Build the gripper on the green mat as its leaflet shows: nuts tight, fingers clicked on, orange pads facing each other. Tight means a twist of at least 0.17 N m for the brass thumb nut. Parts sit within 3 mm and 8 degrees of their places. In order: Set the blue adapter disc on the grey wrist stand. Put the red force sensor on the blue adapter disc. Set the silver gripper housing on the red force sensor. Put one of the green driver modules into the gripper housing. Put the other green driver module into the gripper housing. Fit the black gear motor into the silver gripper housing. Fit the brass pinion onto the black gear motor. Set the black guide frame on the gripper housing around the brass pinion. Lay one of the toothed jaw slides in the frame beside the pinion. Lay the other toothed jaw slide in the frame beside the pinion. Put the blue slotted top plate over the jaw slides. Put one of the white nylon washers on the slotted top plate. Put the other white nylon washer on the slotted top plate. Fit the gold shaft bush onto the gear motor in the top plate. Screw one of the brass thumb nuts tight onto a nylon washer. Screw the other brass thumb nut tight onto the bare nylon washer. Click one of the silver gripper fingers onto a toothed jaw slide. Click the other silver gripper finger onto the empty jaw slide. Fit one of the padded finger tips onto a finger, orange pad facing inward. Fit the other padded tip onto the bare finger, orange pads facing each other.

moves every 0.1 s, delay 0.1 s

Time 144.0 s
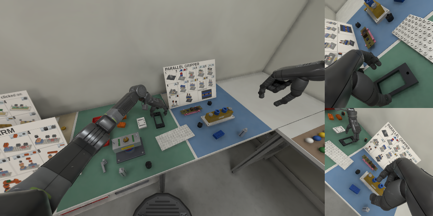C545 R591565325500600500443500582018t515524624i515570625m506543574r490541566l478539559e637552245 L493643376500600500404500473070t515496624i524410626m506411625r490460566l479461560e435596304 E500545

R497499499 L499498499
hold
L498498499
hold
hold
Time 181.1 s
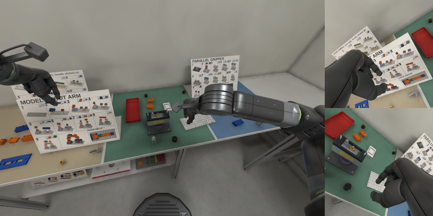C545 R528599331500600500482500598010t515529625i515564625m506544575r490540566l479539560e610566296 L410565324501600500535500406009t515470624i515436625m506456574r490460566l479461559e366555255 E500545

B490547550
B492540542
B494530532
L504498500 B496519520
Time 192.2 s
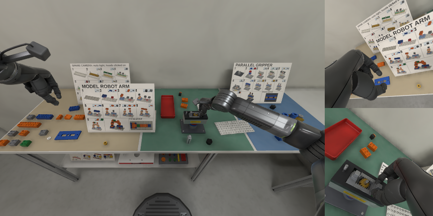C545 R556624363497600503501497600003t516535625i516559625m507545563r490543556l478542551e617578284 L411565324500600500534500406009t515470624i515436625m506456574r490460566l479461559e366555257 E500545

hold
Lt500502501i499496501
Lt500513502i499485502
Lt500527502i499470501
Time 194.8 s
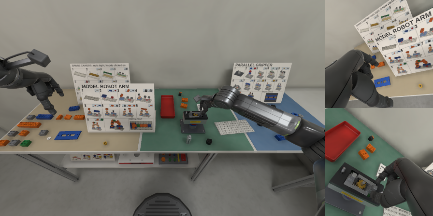C545 R557618362497600503501497600010t516529625i516564626m507544567r490541559l478541554e618576284 L407570325500600500532500405054t515501624i515407626m506456574r490460566l479461559e365555251 E500545

R526456472m500499504r500499505l500500502 L467541511500505500500t500496494i500504494
R530458468r500499503 L466543512500505500500t500498500i500502500
R530458467499500500500m500500502r500500502e523475468 L466544512500505500500t500501500i500498500
R530458467m499500502r500500501l500500502e519475468 L466543513500505500500t499500499i500500498
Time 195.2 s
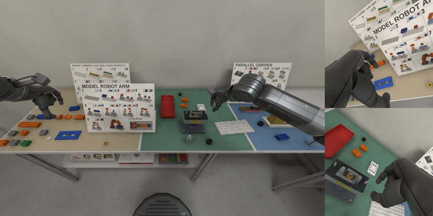C545 R566601353498600503501497600009t515529625i515564626m507542571r490540564l478540556e626568276 L394586330501600499526498404043t515493619i515413621m506456574r490460566l479461559e363553239 E500545

R530458468498500499500e518477466 L465544513500505500500t501500497
R530457468m500501501r500500501 L464544514500505500500t500499498i500501498
R530457468m500501501l501499502 L465544514500505500500
R529459469m500501501 L466544514500505500500
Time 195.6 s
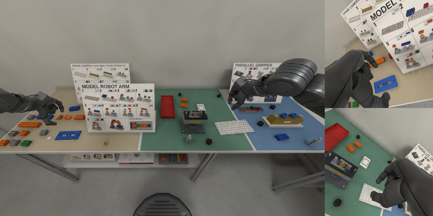C545 R577585340499600502501498600009t515529625i515564626m506542573r490540565l478540558e634559263 L380603335501600497519497402042t516492618i515414619m506456574r490460566l479461559e363553237 E500545

R529460470498500500500 L466544514500505500500
R526464473 L465545513500505500500
R522470478 L466544514500505500500
R514481486 L469545513500505500500
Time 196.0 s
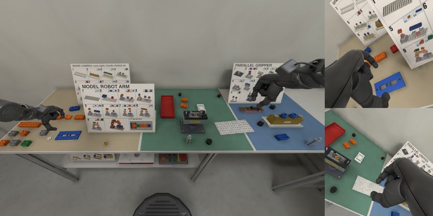C545 R588569328499600501501499600010t515529625i515564626m506543574r490540566l479539559e637554251 L367621340501600497512497401042t515492618i515414619m506456574r490460566l479461559e363557241 E500545

R507491494 L475546511500505501500
L483544507500504501500
L492538504500503501500
R500499500500499499500 L497525502501502500500
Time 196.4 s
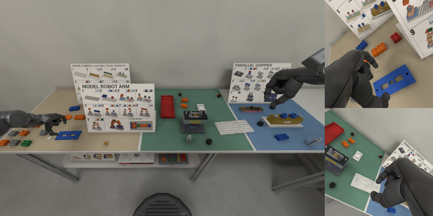C545 R592565324499600500501500600010t515529625i515564626m506543574r490540566l479539559e638553247 L356639344500600496506496400042t515492618i515414619m506456574r490460566l479461559e365565249 E500545

hold
R501500500500500500500
R501500500
hold
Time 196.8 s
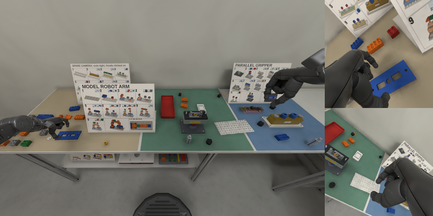C545 R592564324500600500500500600010t515529625i515564626m506543574r490540566l479539559e638553247 L355645344501600497504497400042t515492618i515414619m506456574r490460566l479461559e366568251 E500545

hold
hold
R501500501
L500499501
R501500501
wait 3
L501505500
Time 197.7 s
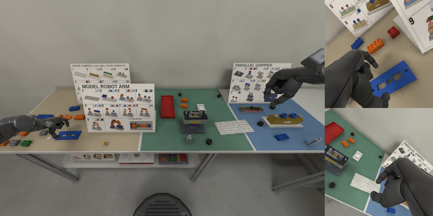C545 R592565325500600500501500600010t515529625i515564626m506543574r490540566l479539559e638553247 L355645345500600497504497400042t515492618i515414619m506456574r490460566l479461559e366569251 E500545

L501511501
L501515501
L501515501
L501515500e502504506
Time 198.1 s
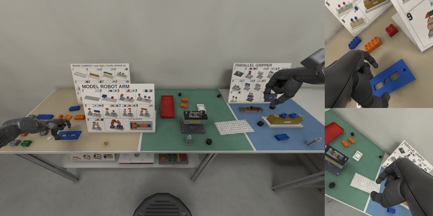C545 R592565325500600500501500600010t515529625i515564626m506543574r490540566l479539559e638553247 L355650345501600497504497400042t515492618i515414619m506456574r490460566l479461559e367570252 E500545

L501514500
L500512500
L500511500t500498497i500503496
L500508500t500495492i500505492
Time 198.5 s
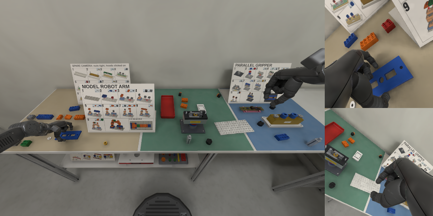C545 R592565325500600500501500600010t515529625i515564626m506543574r490540566l479539559e638553247 L355655345501600497504497400042t515492618i515414619m506456574r490460566l479461559e367572254 E500545

L501507499
L501506500t499500500i501505493
L501504500t500499501i500501501
Lt500496501i500504502m500500498r500500498l500500499
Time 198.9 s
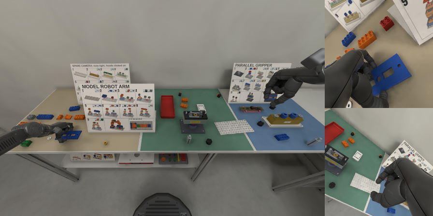C545 R592565325500600500501500600010t515529625i515564626m506543574r490540566l479539559e638553248 L355657346501600497504497400036t515489612i516420610m506456574r490460566l479461559e368574255 E500545

L500504499t501492500i500505502m500500497r500500497l500500497
Lm500500497
L500504499499500500500t502492499i501507499m500500497r500500497l501500497
Lm500500497r500500497l501499498
Lt501493499m500500497l501499498
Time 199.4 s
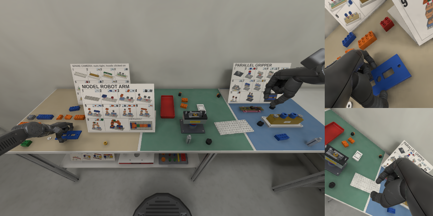C545 R592565325500600500501500600010t515529625i515564626m506543574r490540566l479539559e637553248 L355657346500600497504497400035t515488612i515420612m506456570r490460562l479461556e368574255 E500545

Lm500500497r500500497l500500498
L500500499
L500494499m500500497r500499497l500500498
L500486495
L500480488m500500497r500499498l500499498
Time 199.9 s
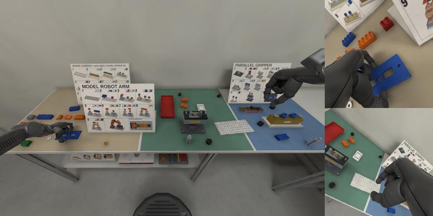C545 R592565325500600500501500600010t515529625i515564626m506543574r490540566l479539559e638553247 L355657345500600497504497400034t515488612i515420612m506456566r490460559l479460553e368574255 E500545

L502481477m500499498r499499498
L505487466499500500500t500494499m500499498l500499499
L517490466r499499499l500499499
L534488477498501499500r500498499
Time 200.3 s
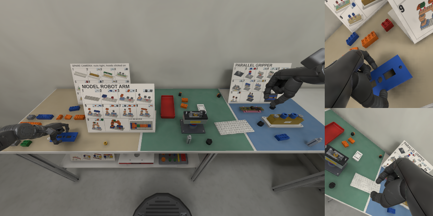C545 R592565325500600500501500600010t515529625i515564626m506543574r490540566l479539559e638553247 L356651337500600496504496400033t515487612i516421612m506455563r490459557l478459551e365566247 E500545

L548484492
L554482501498501499500
L555481504
L556481505499500499500
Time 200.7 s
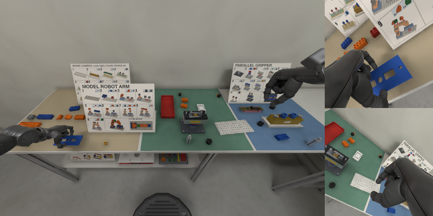C545 R592565325500600500501500600010t515529625i515564626m506543574r490540566l479539559e638553248 L372646331501600494503494400033t515487612i516421612m506455563r490457556l478458551e364560242 E500545

L556481505499500499500
L555482505498501499500
L555482504
L555482504499501499500
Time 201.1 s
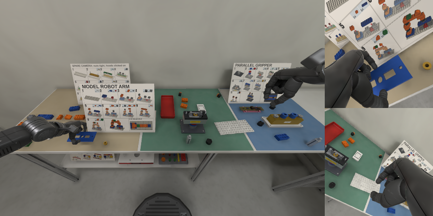C545 R592565325500600500501500600010t515529625i515564626m506543574r490540566l479539559e638553248 L394639333502600493502493400033t515487612i516421612m506455563r490457556l478458551e364563245 E500545

L555482504499501499500
L555481505498501499500e508515528
L555482505
L555482505499501499500
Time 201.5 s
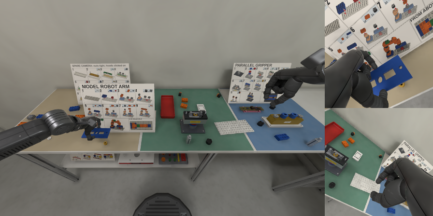C545 R592565325500600500501500600010t515529625i515564626m506543574r490540566l479539559e638553248 L415632335503600491501491400033t515487612i516421612m506455563r490457556l478458551e366569253 E500545

L553483504499501499500
L548484504
L542485503499500500500
L535488502499500499500
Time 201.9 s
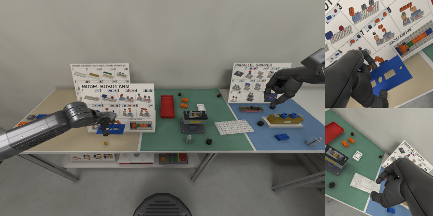C545 R592565325500600500501500600010t515529625i515564626m506543574r490540566l479539559e637553247 L436625337503599490500490401033t515487612i516421612m506455563r490457556l478458551e373576267 E500545

L525491501499501499500
L513495500
L503498500
hold
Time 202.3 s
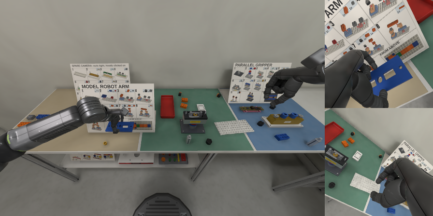C545 R592565325500600500501500600010t515529625i515564626m506543574r490540566l479539559e637553247 L447622337504599489500489401033t515486612i516421612m506455563r490457556l478458551e378579275 E500545

hold
hold
hold
L499500499
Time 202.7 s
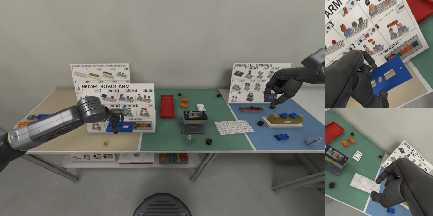C545 R592565325500600500501500600010t515529625i515564626m506543574r490540566l479539559e637553247 L447622337504599489499489401033t515486612i516421612m506455563r490457556l478458551e378579275 E500545

hold
hold
L499499500
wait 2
B500496500
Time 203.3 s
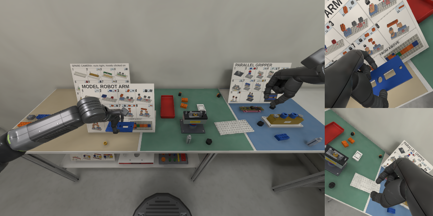C545 R592565325500600500501500600010t515529625i515564626m506543574r490540566l479539559e637553247 L446622337504599489499489401033t515486612i516421612m506455563r490457556l478458551e378579275 E500545

B500486501
B500472502
B499460503
L508497499500500501500t502494499 B499456502
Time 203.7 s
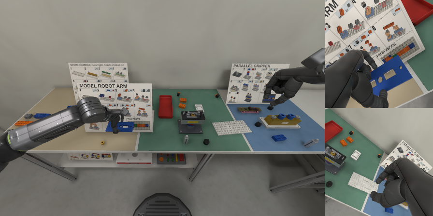C545 R593564325501600500501500600010t515529625i515564626m506543574r490540566l479539559e638553247 L448623337505599489499489401033t515486612i516421612m506455563r490457556l478458551e379579275 E500545

B499459502
B500469502
B500483501
hold
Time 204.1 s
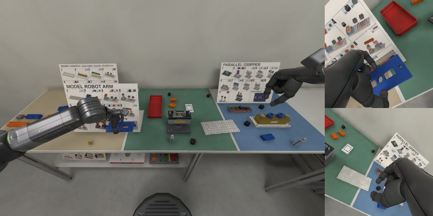C545 R591565325499600500501500600010t515529625i515564626m506543574r490540566l479539559e633553248 L445622337503599489500489401033t516487612i516421612m506455563r490457556l478458551e374579275 E500545

hold
hold
hold
hold
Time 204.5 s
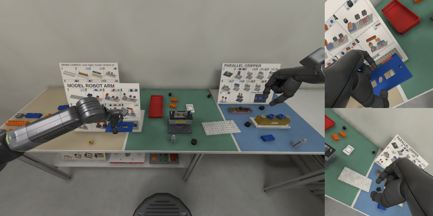C545 R592564325500600500500500600010t515529625i515564626m506543574r490540566l479539559e639553248 L447623337504599489500489401033t516487612i516421612m506455563r490457556l478458551e379579274 E500545

hold
hold
Lt499494499
L497499500
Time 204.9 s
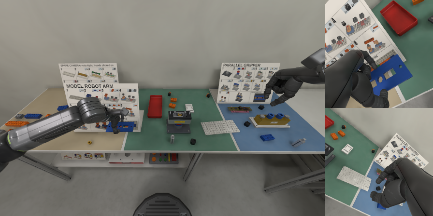C545 R592565325500600500501500600010t515529625i515564626m506543574r490540566l479539559e637553247 L446622337504599489500489401033t516487612i516421612m506455563r490457556l478458551e377579275 E500545

hold
L500499500
L505497501
L510494502
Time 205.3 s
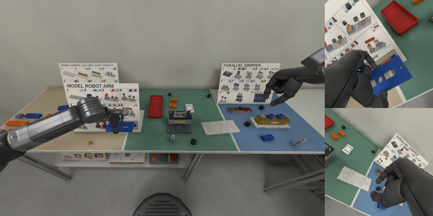C545 R592565325500600500501500600010t515529625i515564626m506543574r490540566l479539559e637553247 L447622337504599489500489401033t515486612i516421612m506455563r490457556l478458551e378579275 E500545

L517489505
L523485508
L530481510
L536478512
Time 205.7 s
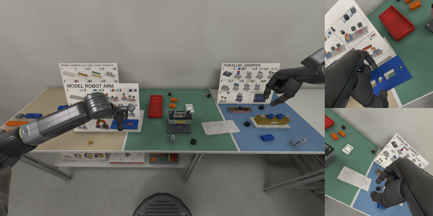C545 R592565325500600500501500600010t515529625i515564626m506543574r490540566l479539559e637553247 L454618340504599489500489401033t515486612i516421612m506455563r490457556l478458551e382580281 E500545

L542475513
L546473515
L549473516e544490538
L551475516
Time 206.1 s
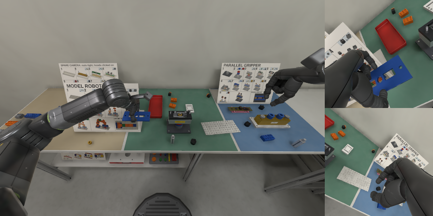C545 R592565325500600500501500600010t515529625i515564626m506543574r490540566l479539559e637553247 L471609345504599488500488401033t515486612i516421612m506455563r490457556l478458551e396580295 E500545

L552481516
L554489517
L554499517
L553507517
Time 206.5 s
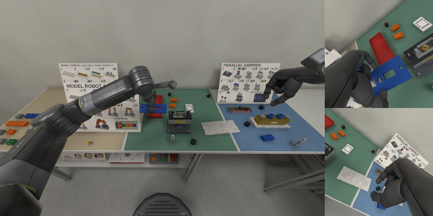C545 R592565325500600500501500600010t515529625i515564626m506543574r490540566l479539559e637553247 L492603352504599488500488401033t515486612i516421612m506455563r490457556l478458551e415576308 E500545

L553512517501500500500
L552514517e551498508
L549514515e549497505
L545514514e546497502
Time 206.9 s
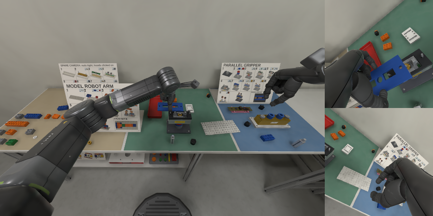C545 R591565325500600500501500600010t515529625i515564626m506543574r490540566l479539559e637553247 L513608359503599488500488401033t515486612i516421612m506455563r490457556l478458551e436576313 E500545

L534517511
L521520507e521502498
L508517503e508501499
L502510501e502496501
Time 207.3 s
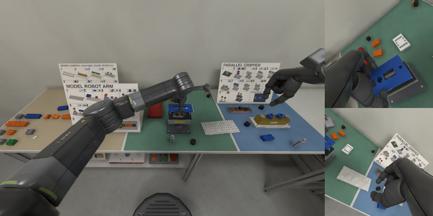C545 R591565325500600500501500600010t515529625i515564626m506543574r490540566l479539559e636553247 L525615363503599488500488401033t515486612i516421612m506455563r490457556l478458551e450575313 E500545

hold
hold
hold
hold
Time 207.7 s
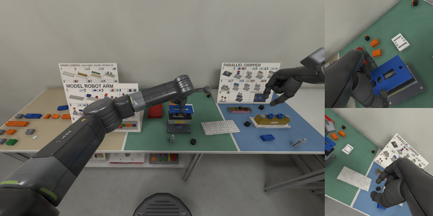C545 R591565325500600500501500600010t515529625i515564626m506543574r490540566l479539559e637553247 L526617364503599489500489401033t515486612i516421612m506455563r490457556l478458551e451574313 E500545

hold
L498498498t501494498i500504499
hold
hold
L499498499
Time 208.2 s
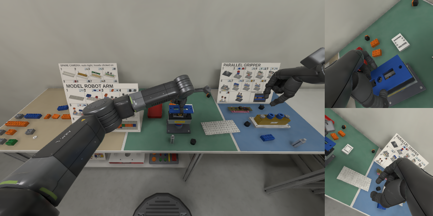C545 R591565325500600500501500600010t515529625i515564626m506543574r490540566l479539559e637553247 L525617364503599489500489401033t515486612i515421612m506455563r490457556l478458551e450574313 E500545

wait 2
L499499499
L499501498501501499500
L498503498501501498500
L498505498501501497500
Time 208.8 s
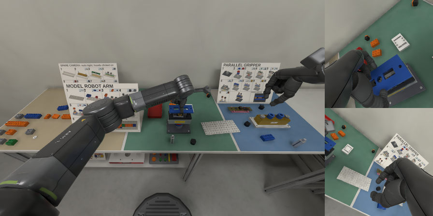C545 R591565325500600500501500600010t515529625i515564626m506543574r490540566l479539559e637553247 L526617363504599489499489401033t516486612i515420612m506455563r490457556l478458551e450574313 E500545

L498505499
L499505499500501499500
L499505499
L499505499
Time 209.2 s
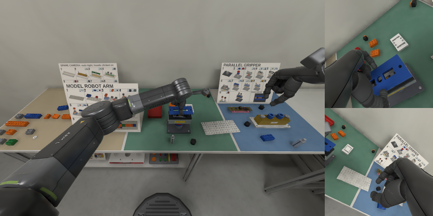C545 R591565325500600500501500600010t515529625i515564626m506543574r490540566l479539559e637553247 L525620363506599490498490401033t516486612i515420612m506455563r490457556l478458551e448577313 E500545

L499505499
L498504499501500499500
L498505499
L499505499
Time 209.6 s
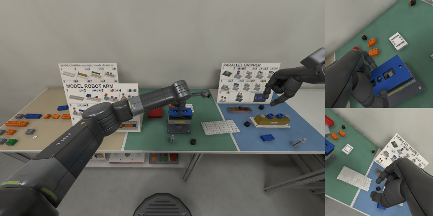C545 R591565325500600500501500600010t515529625i515564626m506543574r490540566l479539559e637553247 L525622363506599490497490401033t516486612i515420612m506455563r490457556l478458551e448578312 E500545

L499505499
L499504499
L499504499
L499505499
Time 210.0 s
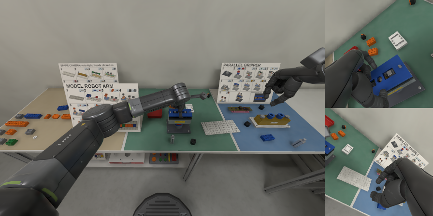C545 R591565325500600500501500600010t515529625i515564626m506543574r490540566l479539559e637553247 L525625363507599490497490401033t516486612i515420612m506455563r490457556l478458551e448579312 E500545

L499505499
L499504499
hold
hold
